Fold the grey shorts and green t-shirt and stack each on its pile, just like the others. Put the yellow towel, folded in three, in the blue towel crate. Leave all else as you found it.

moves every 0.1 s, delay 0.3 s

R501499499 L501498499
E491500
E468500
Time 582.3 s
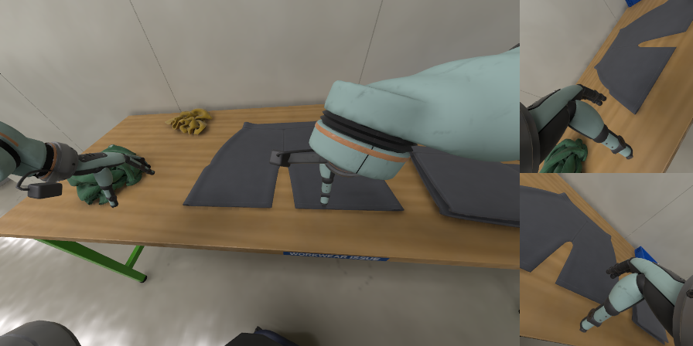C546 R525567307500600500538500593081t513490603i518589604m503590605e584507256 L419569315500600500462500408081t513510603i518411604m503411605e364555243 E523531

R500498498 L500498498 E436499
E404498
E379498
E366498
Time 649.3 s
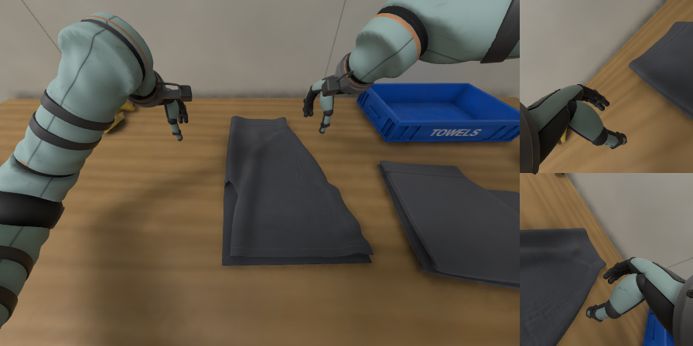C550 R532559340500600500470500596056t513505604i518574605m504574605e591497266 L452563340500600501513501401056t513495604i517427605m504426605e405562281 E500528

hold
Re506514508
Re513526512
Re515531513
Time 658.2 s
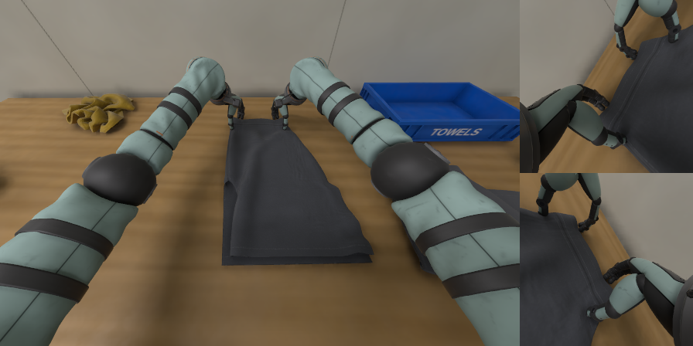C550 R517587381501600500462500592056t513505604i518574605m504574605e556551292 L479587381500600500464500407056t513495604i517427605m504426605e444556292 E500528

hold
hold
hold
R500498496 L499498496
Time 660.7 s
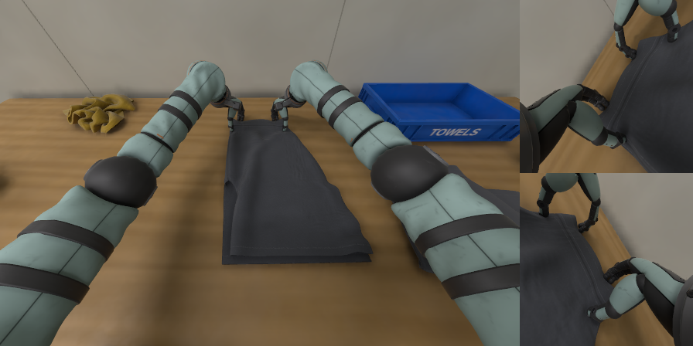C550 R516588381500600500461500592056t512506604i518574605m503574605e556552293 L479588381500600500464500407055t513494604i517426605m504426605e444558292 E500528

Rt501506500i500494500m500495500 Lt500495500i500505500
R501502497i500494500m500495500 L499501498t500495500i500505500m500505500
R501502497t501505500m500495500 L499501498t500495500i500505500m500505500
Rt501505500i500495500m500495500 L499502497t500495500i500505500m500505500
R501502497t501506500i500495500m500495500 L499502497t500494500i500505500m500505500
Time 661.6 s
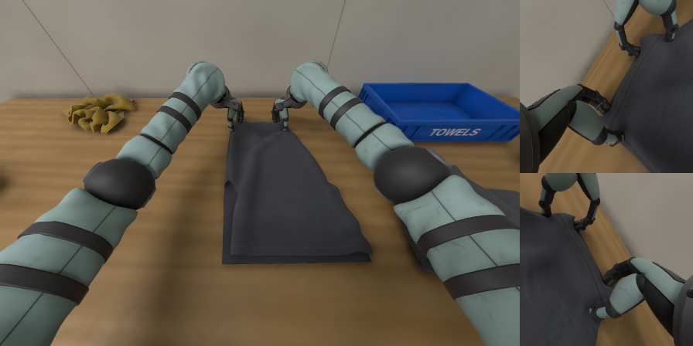C550 R517588380500600500461500592043t512510604i518566605m503564605e558553293 L479588380500600500464500407042t513490604i518435605m504436605e443559292 E500528

R501501498t501505500i500495500m500495500 L499503498t500495500i500506500m500505500
R502502497t501505500i500495500m500495500 L499503497t500495500i500506500m500505500
Rt501505500i499495500m500495500 L498502497t500494500i500506500m499506500
Rt501505500i499494500m500495500 Li500507499m499506499
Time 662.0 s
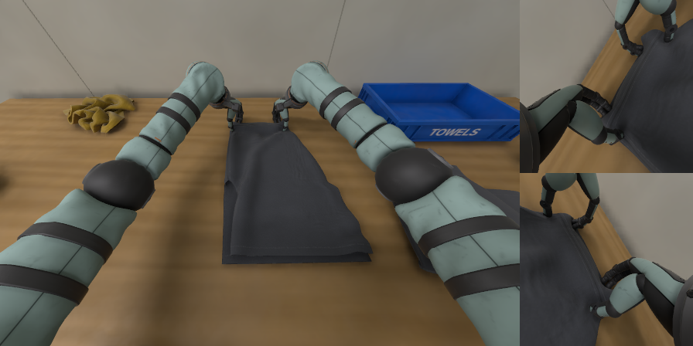C550 R517588379500600500461500592036t512512604i518561605m503559605e559554293 L479588380500600500464500407035t513488604i518440606m504442605e442560292 E500528

R501502498t500505500i500494500m500494500 Lt500494500i500508499m500506499
R501502497t500506500i500493500m500494500 L498503498m500506499
R502502497i500493499m500494499 L498503497t500494500i500506500m500506500
Rt501506500i500492499m500494499 Lt500499500i500506500m500505500
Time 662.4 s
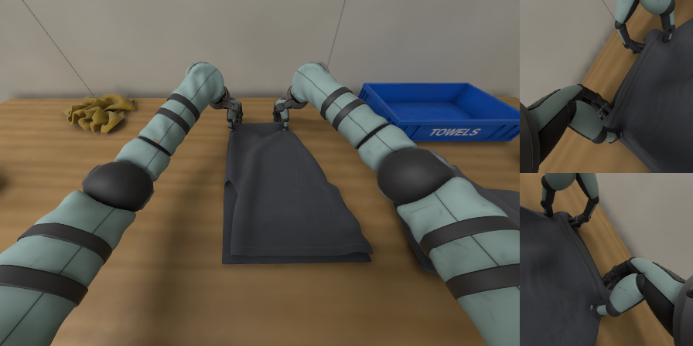C550 R517588379500600500461500592029t512514604i518557606m503554606e560554293 L479588379500600500464500407027t512486604i518445606m503447606e441560292 E500528

Rt501506500i500492499m500494499 L498502499i500506500m500506500
R501503499t500507500m500495500 Li500508499m500507499
Rt500503500i499493499m500495500 Li500508499m500507499
R501502499i499492499m500495500 Li500508499m500508499
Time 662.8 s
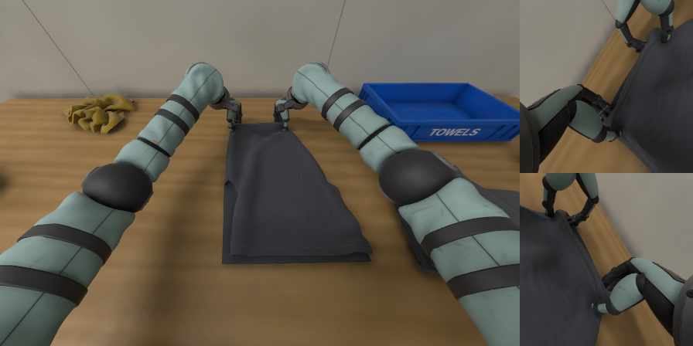C550 R517588378500600500461500592020t512517605i518551606m503547605e561555293 L479588379500600500464500407021t512484605i518450606m503451606e441561292 E500528

Rm500494499 L498503499t500496500i499503499m500506499
Rt500508499m500497499 L498503498500500500500t501486498i498509497m501505497
Rt501520495i499488495m501495497 Lt502473493i498516493m501509494
Rt503531490i498482491m501492495 Lt503465488i498521489m501512493
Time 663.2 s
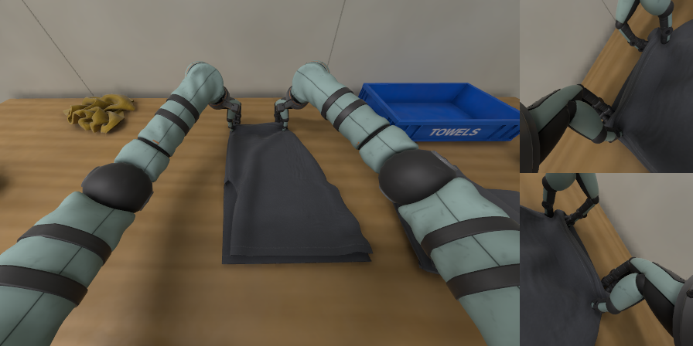C550 R517588378500600500461500592015t512517605i518547607m503543606e560555293 L479588379500600500464500407017t512486605i519455606m503457607e441561292 E500528

Rt503533487i498479489m501490494
Ri498482490 Li498518490
Lt503471489m501510495
R502499498t503530487i498481490m501489494 L498500499i497519489
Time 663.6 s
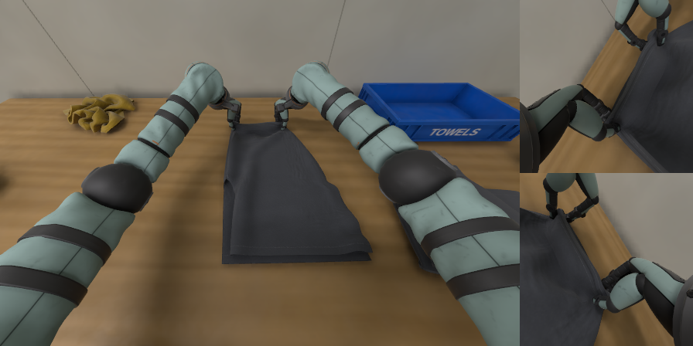C550 R517588378500600500461500592006t513523604i518543605m504541605e561555293 L479588378500600500463500407004t513477604i517461604m504461604e440561292 E500528

R502492495i498480490 L498493496t502470488m501511494
R502485492t503530487 L499485492i496520489
R501477489i498479490m500488494 L499478488t502470488
R500472486 L499472485t503469488
R501469484t503531486m500487493 L500469484t503468487
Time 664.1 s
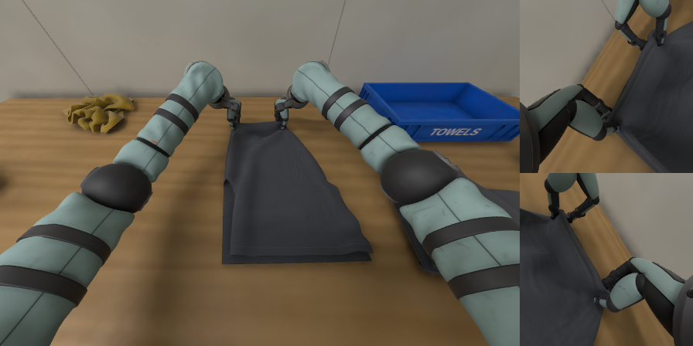C550 R517587378500600500461500592005t513525604i518543605m504541605e562554292 L479587378500600500463500407003t514477604i518461605m503462605e440561291 E500528

R501467483500501499500t503532486i497479489 L500467483501500500500
R501465481502501500500m501487493 L500465481502500500500
R501463479503500500500 L499464478503500500500
R501462477503500500500i497479489 L500463476503500500500
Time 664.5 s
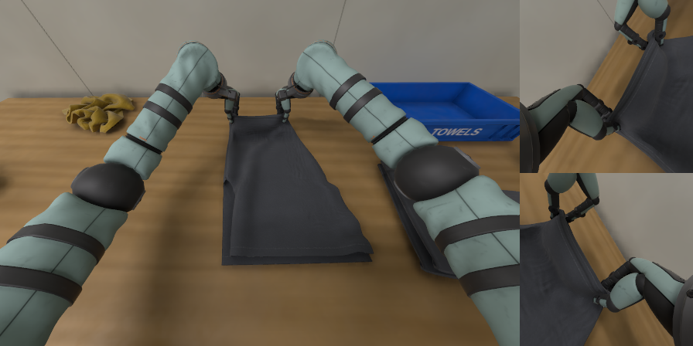C550 R517578373500600500461500592004t513525604i518542605m504541606e567552292 L479578373500600500464500407003t514477604i518461604m503462606e437560291 E500528

R501462476503500500500t503533486 L500462476503500500500
R501463476503500500500 L500463476503500500500
R501463476504500500500 L500464476504500500500
R500463477504500500500 L499463477504500500500
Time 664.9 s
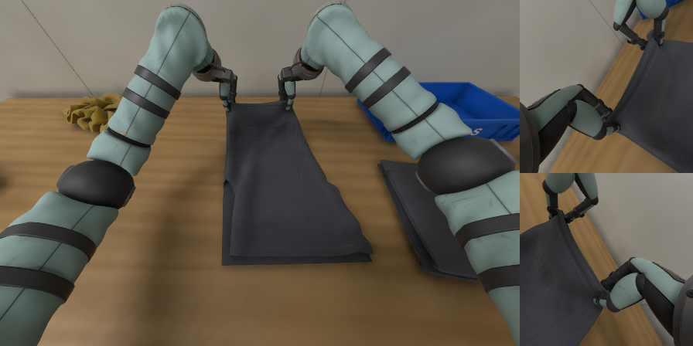C550 R517561364500600504462496592004t513524605i518541605m503540606e573547291 L479561364500600505464505407002t514477604i518461604m503461606e433559291 E500528

R500462478503500500500t504534485 L499462478503500500500
R501461480503500500500 L499462480503500500500
R501461482504500500500i497479488 L500461481504500501500
R501461484505500500500 L500461483505500501500
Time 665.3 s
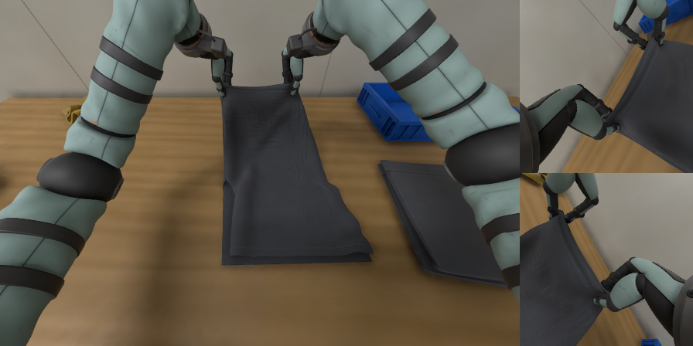C550 R517545354500599510462490592004t513524605i518541605m503540606e578540289 L479545354500599511464510407002t514476604i518461604m503461606e430553291 E500528

R501460485505500500500 L500461484505500500500
R500460485505500500500 L500460485505500500500
R500460486506500500500 L500460486505500500500
R500463488505500500500 L500463487505501500500i496519489
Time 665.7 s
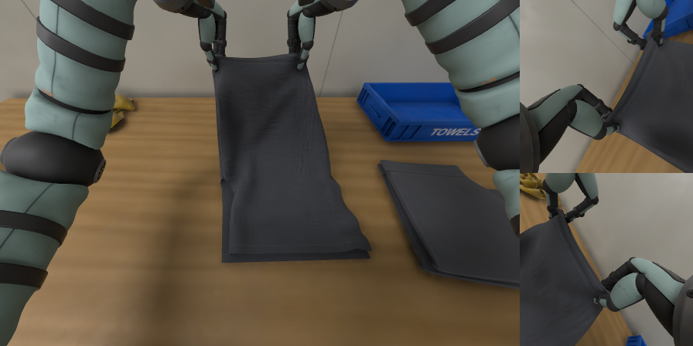C550 R517529347500599517462484591004t513525605i518542605m503540606e579531288 L479529347499598517464516408002t514476604i518461604m503461606e429543291 E500528

R501466490504500500500 L500466489505501500500e506483498
R500469491504500500500 L500470491504500500500e507486498
R500473493504500500500 L500474493504500500500e506487498
R500477494504500500500 L500477494503500500500e507489498
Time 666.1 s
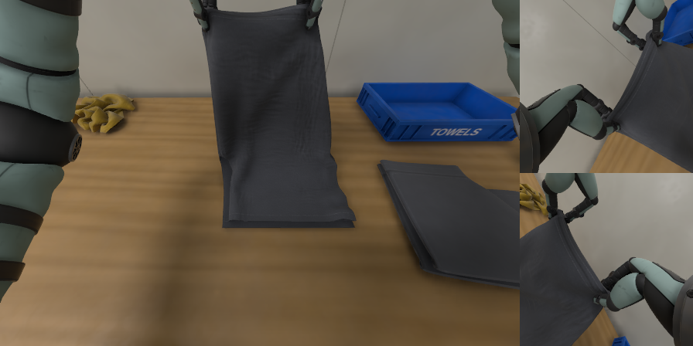C550 R517512342500597524462477590004t513525605i518542605m503540606e578521286 L480512341499597525463523410002t514476604i518461604m503461606e429532290 E500528

R500482495 L499482494502500500500
R500490497 L500491496
L500497498
hold
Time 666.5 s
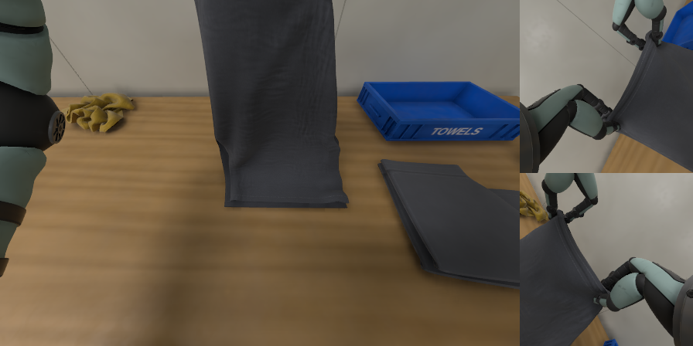C550 R517500339500595530462472588004t513525605i518542606m503540607e576514283 L480500339500595530463528411002t514476604i518461604m503461606e432524289 E500528

hold
hold
hold
hold
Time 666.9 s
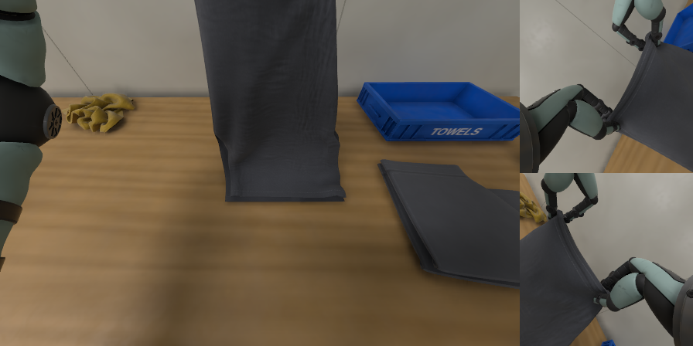C550 R517498339500595530462472588004t513525605i518542606m503540607e575513283 L480498338500595531463528412002t514476604i518461604m503461606e433523289 E500528

hold
hold
hold
hold
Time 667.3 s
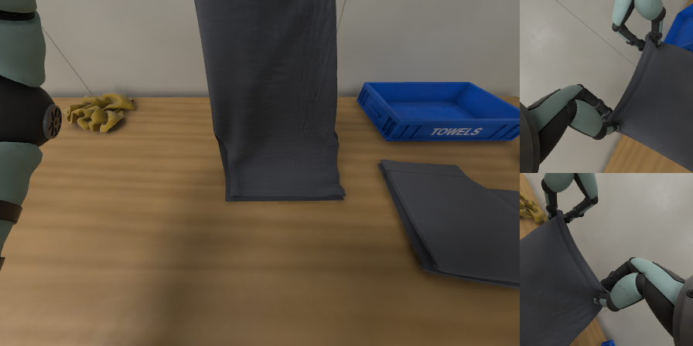C550 R517498339500595530462472588004t513525605i518542606m503540607e575513283 L480498338500595531463528412002t514476604i518461604m503461606e433523289 E500528

hold
hold
hold
hold
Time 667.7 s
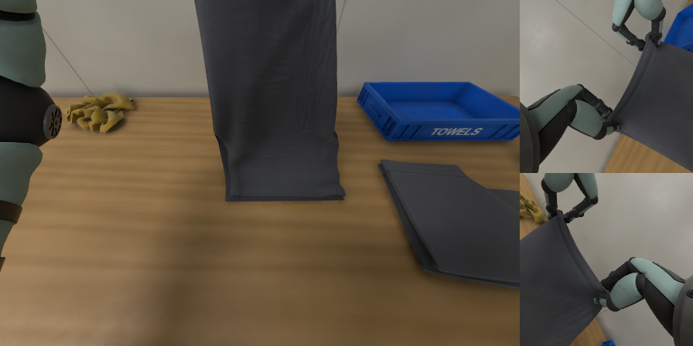C550 R517498339500595530462472588004t513525605i518542606m503540607e575513283 L480498338500595531463528412002t514476604i518461604m503461606e433523289 E500528

hold
R501494496501500500500e501497498 L499494497501500500500e497496498
R500485495e502487494 L499486495e489483492
R500477494501500500500e501477490 L500477493e487472487
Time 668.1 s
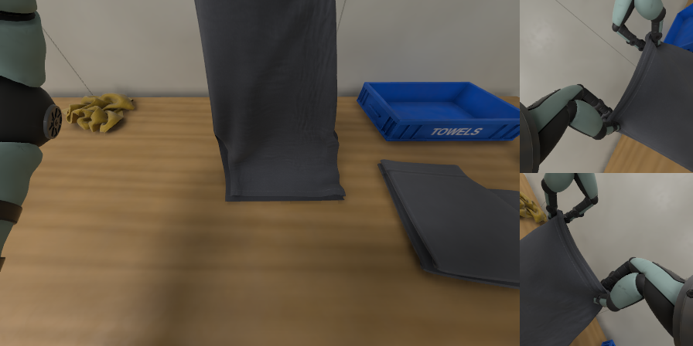C550 R517498339500595530462472588004t513525605i518542606m503540607e575513283 L480498338500595531463528412002t514476604i518461605m503461606e433523289 E500528

R500471493e499474489 L499472493501500500500e491468486
R500472495e497476491 L499473496e495471487
R500476499e498477492 L500476499e497473488
R500479501501500500500e498478492 L500480501500500499500e497476490
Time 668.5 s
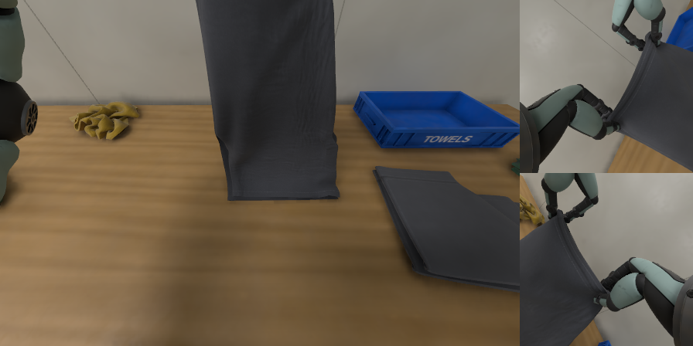C548 R517497341500595531462471588004t513525605i518542606m503540607e576513283 L480498340499595532463529412002t514476604i518461605m503461606e429521288 E500528

R500480501e498480493 L500481501e499478491
R501480500e496480494 L499481500e501479491
R501479499e497479493 L500480499500500500500e500477492
R500480499500499500500e495481494 L500481499e502478492
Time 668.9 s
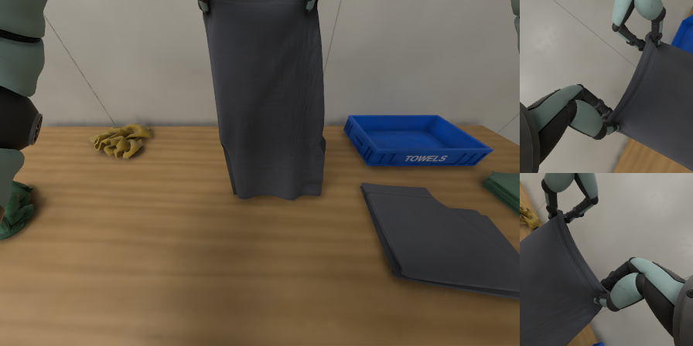C544 R517501349500595532462470588004t513525605i518542606m503540607e575515287 L480501349500595532463530412002t514476604i518461605m503461606e427521291 E500528

R500484499e495485496 L499484499e501482494
R500488500499500500500e495488497 L499487501e502486495
R500489502e495489498 L500489502e503486495
R500493502e498491498 L500493501499500500500e500489496
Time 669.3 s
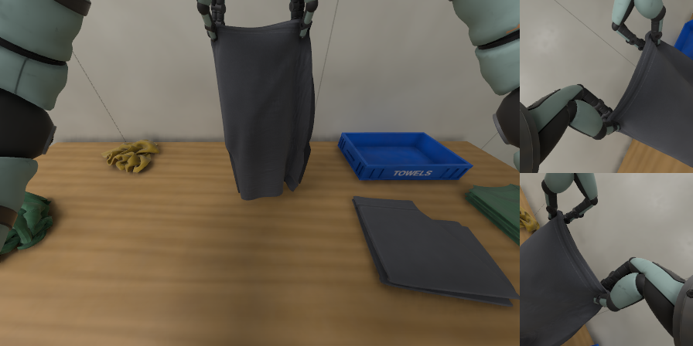C541 R517504356500595532461471587004t513525605i518542606m503540607e574517291 L480505356499595532463530412002t514476604i518461605m503461606e427522294 E500528

Re499497500 L499498500
R501500499
hold
L500497499
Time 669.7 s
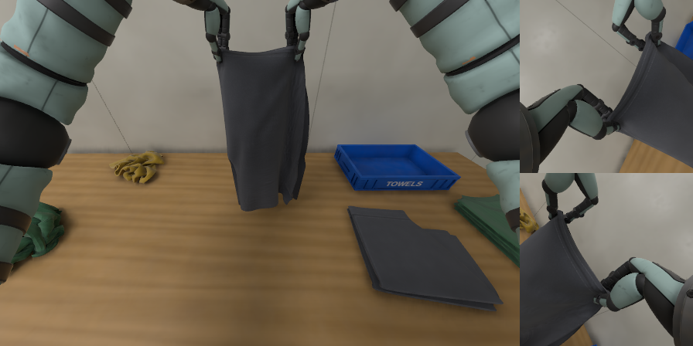C539 R517510362500595531462472588004t513525605i518542606m503540607e573520294 L480510362500595531463529412002t514476604i518461605m503461606e427525296 E500528

hold
hold
hold
hold
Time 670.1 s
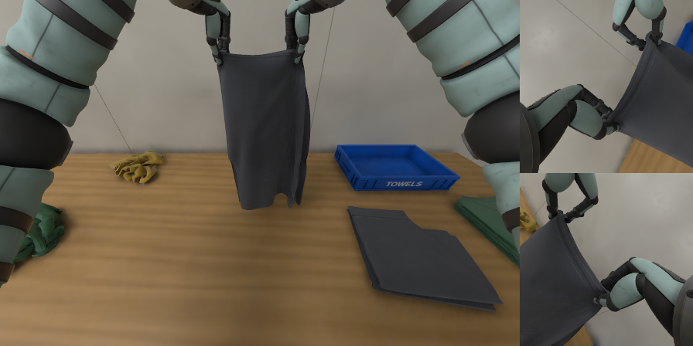C539 R517511363500595531462472588004t513525605i518542606m503540607e573521294 L480511362500595531463529412002t514476604i518461605m503461606e426525296 E500528

hold
hold
hold
hold
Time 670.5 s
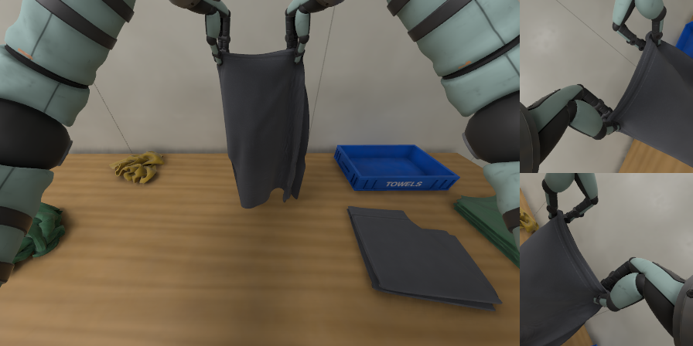C539 R517510363500595531462471588004t513525605i518542606m503540607e573521294 L480511362500595531463529412002t514476604i518461605m503461606e426525296 E500528

hold
hold
hold
hold
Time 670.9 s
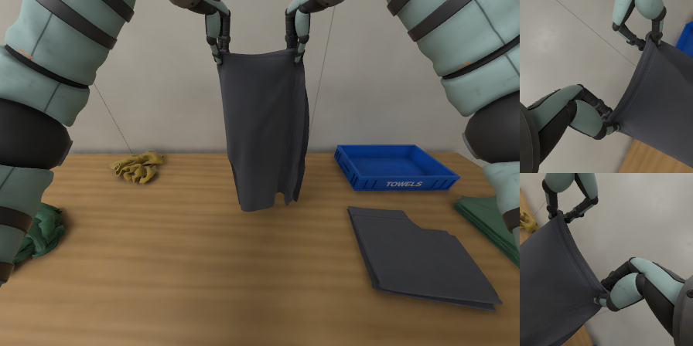C539 R517510362500595531462471588004t513525605i518542606m503540607e573521294 L480511362500595531463529412002t514476604i518461605m503461606e426525296 E500528

hold
hold
hold
hold
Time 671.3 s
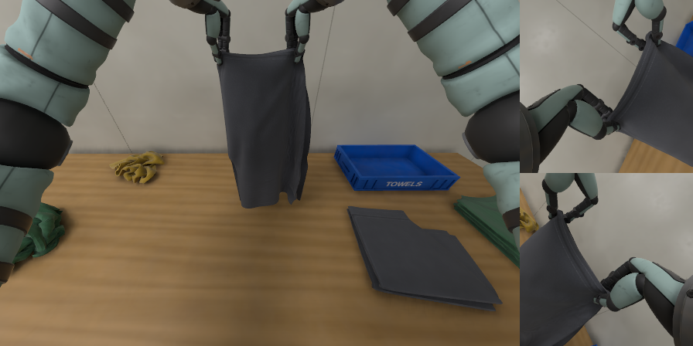C539 R517510363500595531462471588004t513525605i518542606m503540607e573521294 L480511362500595531463529412002t514476604i518461605m503461606e426525296 E500528

hold
hold
hold
hold
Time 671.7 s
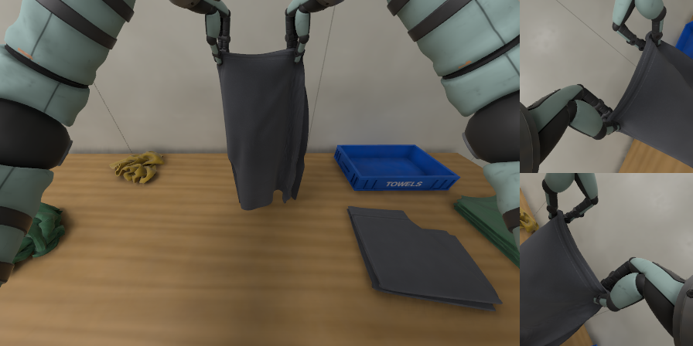C539 R517510362500595531462471588004t513525605i518542606m503540607e573521294 L480511362500595531463529412002t514476604i518461605m503461606e426525296 E500528

hold
hold
hold
hold
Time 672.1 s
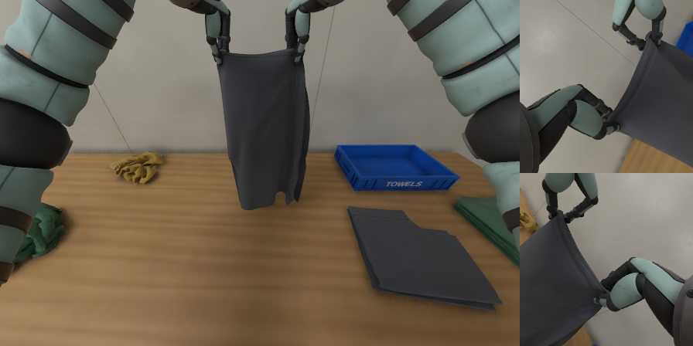C539 R517510362500595531462471588004t513525605i518542606m503540607e573521294 L480511362500595531463529412002t514476604i518461605m503461606e426525296 E500528

hold
hold
hold
hold
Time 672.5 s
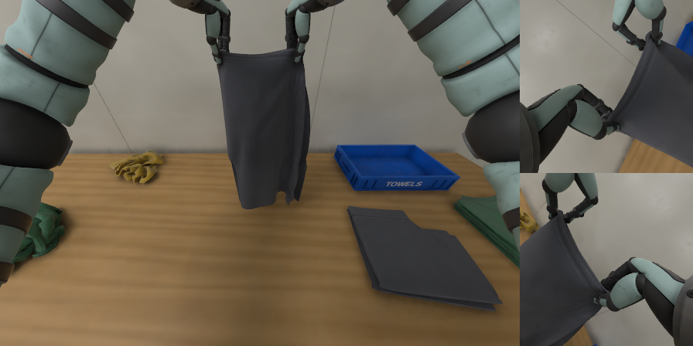C539 R517510362500595531462471588004t513525605i518542606m503540607e573521294 L480511362500595531463529412002t514476604i518461605m503461606e426525296 E500528

hold
hold
hold
hold
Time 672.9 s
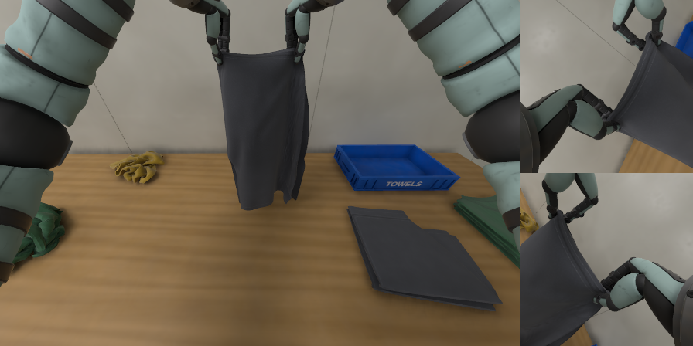C539 R517510362500595531462471588004t513525605i518542606m503540607e573521294 L480511362500595531463529412002t514476604i518461605m503461606e426525296 E500528

hold
hold
hold
hold
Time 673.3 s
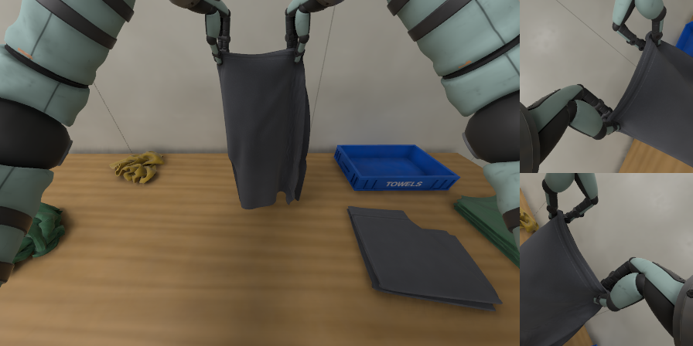C539 R517510362500595531462471588004t513525605i518542606m503540607e573521294 L480511362500595531463529412002t514476604i518461605m503461606e426525296 E500528

hold
hold
hold
hold
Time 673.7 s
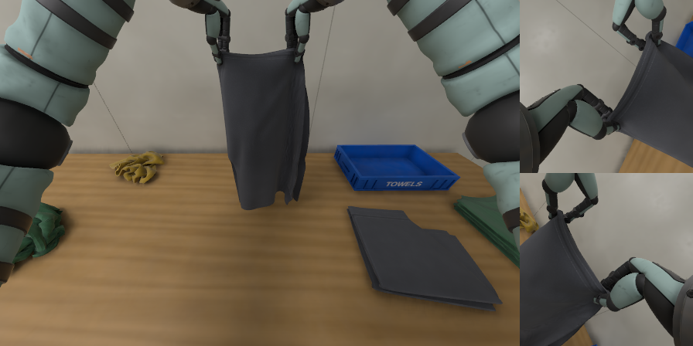C539 R517510362500595531462471588004t513525605i518542606m503540607e573521294 L480511362500595531463529412002t514476604i518461605m503461606e426525296 E500528

hold
hold
hold
hold
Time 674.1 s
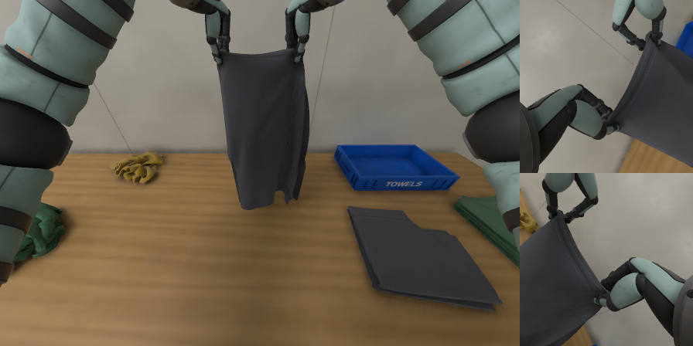C539 R517510362500595531462471588004t513525605i518542606m503540607e573521294 L480511362500595531463529412002t514476604i518461605m503461606e426525296 E500528

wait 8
R500496497500500499500 L500498497500500499500
R500494497500500497500 L500499497500500497500
R500493497500500495500 L500499497500500495500
R499493497500500495500 L500499497500500494500
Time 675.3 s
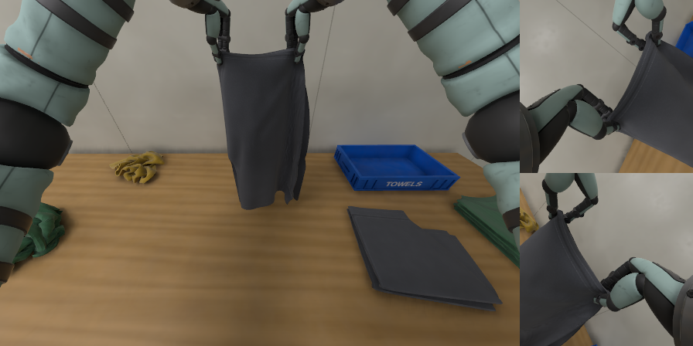C539 R517510362500595531462471588004t513525605i518542606m503540607e573521294 L480511362500595531463529412002t514476604i518461605m503461606e426525296 E500528

R498492496500500494500 L500499497501500494500
R499491496500500493500 L501500497501500494500
R500491497501500494500 L501500497500500493500
R499491497501500494500 L501499497500500493500
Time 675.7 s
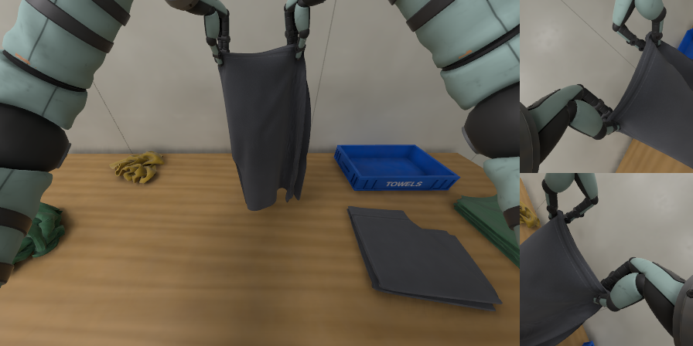C539 R518508362506595530460474588004t513525605i518542606m503540606e571518293 L480511361506595531465531412002t514476604i518461605m503461606e425526296 E500528

R500492497500500493500 L502500497500500494500
R500492496500500493500 L501500498500500494500
R499492496501500494500 L501499497500500494500
R499492497501500495500 L501499497500500494500
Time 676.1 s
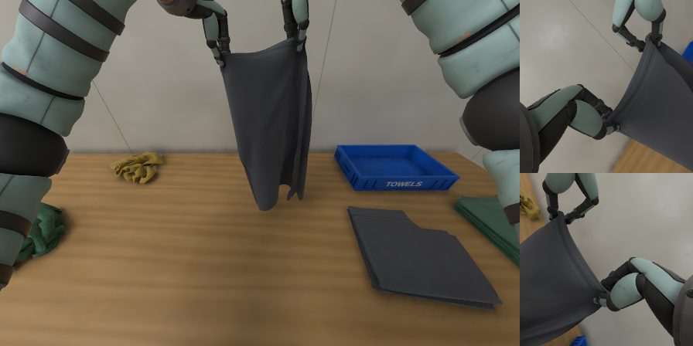C539 R517505362514594531458477588004t513525605i518542605m503540606e566515292 L481511361514594531468534412002t514476604i518461605m503461606e422529296 E500528

R500493497500500495500 L501500497500500495500
R500494497500500496500 L501499498500500496500
L501499498
hold
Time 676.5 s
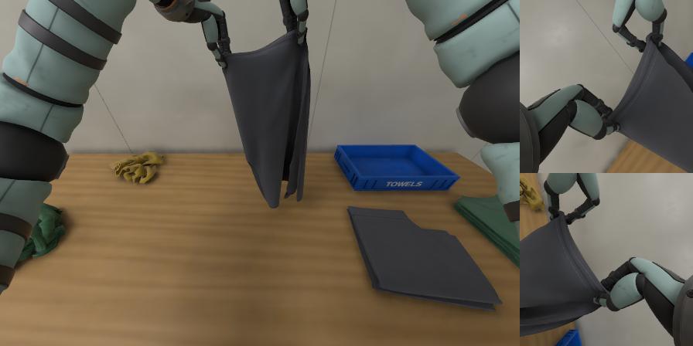C539 R517502361524592531456482588004t514525605i518542605m503540606e562512291 L482512361524592531472537412002t513476604i518461605m503461606e420532296 E500528

hold
hold
hold
hold
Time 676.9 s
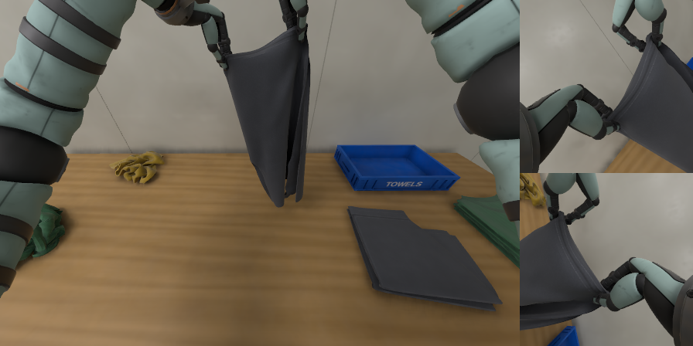C539 R517501361527591531455484588004t514525605i518542605m503540606e561511291 L482512360527591531473538412002t513476604i518461605m503461606e419533296 E500528

hold
hold
hold
R501498499 L501498500
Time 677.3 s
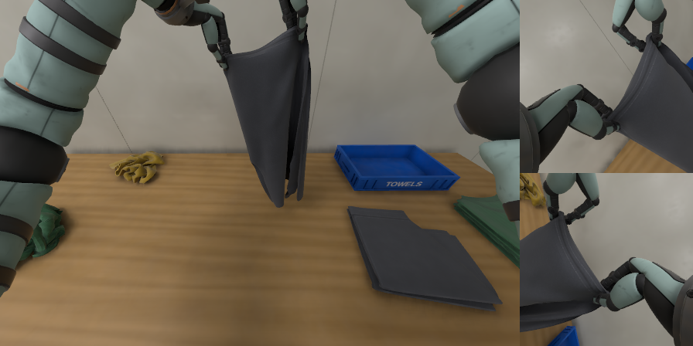C539 R517501361527591531455483588004t514525605i518542605m503540606e561511291 L482512360527591531473538412002t513476604i518461605m503461606e419533296 E500528

hold
hold
hold
hold
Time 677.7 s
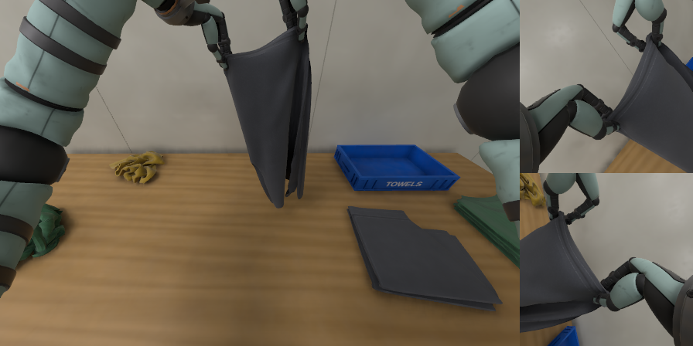C539 R517501361527591531455483588004t514525605i518542605m503540606e560511291 L482512361527591531473538412002t513476604i518461605m503461606e420533296 E500528

hold
hold
hold
hold
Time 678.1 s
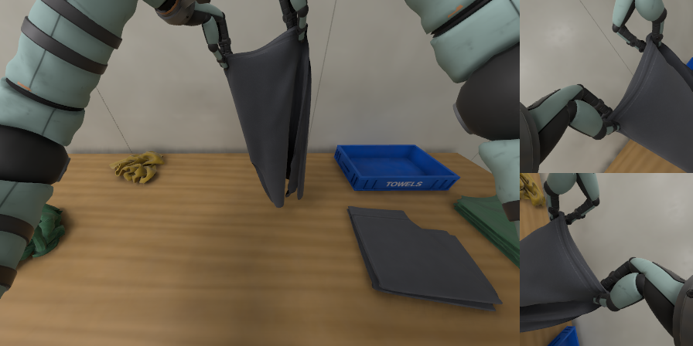C539 R517501361527591531455483588004t514525605i518542605m503540606e560511291 L482512361527591531473538412002t513476604i518461605m503461606e420533296 E500528

hold
hold
R501499497500500501500 L500497498501500501500
R501500497500500503500 L500496498501500503500
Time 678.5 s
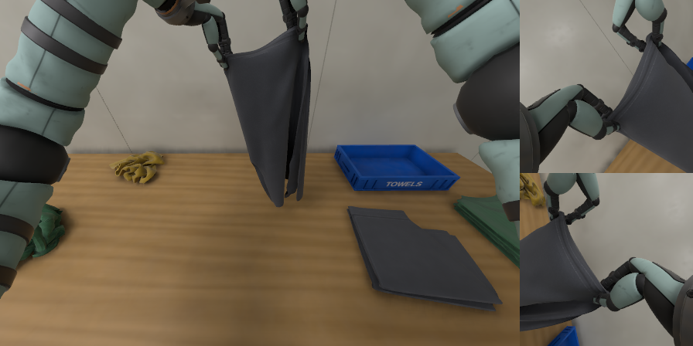C539 R517501361527591531455483588004t514525605i518542605m503540606e560511291 L482512361527591531473538412002t513476604i518461605m503461606e420533296 E500528

R501501498500500505500 L501495498500500504500
R502502498500500505500 L502495498500500505500
R502502498500500506500 L502494498500500506500
R502502498500500507500 L501494498500500507500
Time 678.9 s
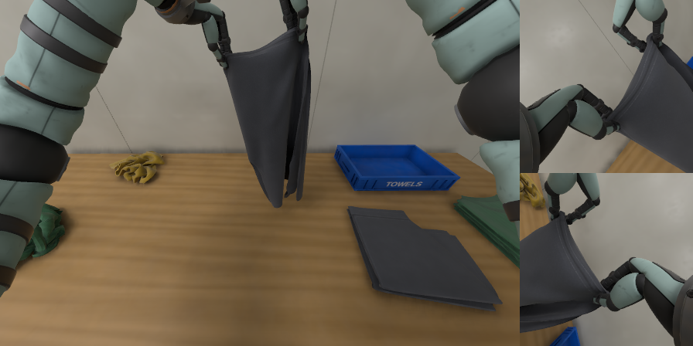C539 R517502361525592531456483588004t514525605i518542605m503540606e562511291 L482512361525591532473538412002t513476604i518461605m503461606e420532296 E500528

R501502497500500507500 L501493497500500507500
R501503497500500507500 L501493497500500507500
R501503498500500508500 L501494498501500508500
R501503498500500508500 L501494498501500508500
